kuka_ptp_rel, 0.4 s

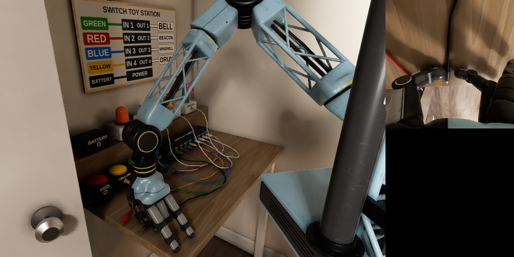R joints -32 47 47 119 -52 41 -107, 250 520 4, -4 -3 -100, -75 -65 5, 19, tips 0 -22 157, 30 125 157, 0 20 160, -30 125 157. Torso joints 438. Base. Camera -346 504 528, 92 -17 -35, -18 -98 0

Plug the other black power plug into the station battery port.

PTP_REL {A1 0.10, A2 -0.09, A3 0.10, A4 0.02, A5 0.08, A6 0.07, A7 -0.08}
GRIP(14.2)
SET_thumb({thumb_x 0.0, thumb_y 3.1, thumb_z 0.2})
SET_middle({middle_x 0.0, middle_y -3.6, middle_z 0.1})
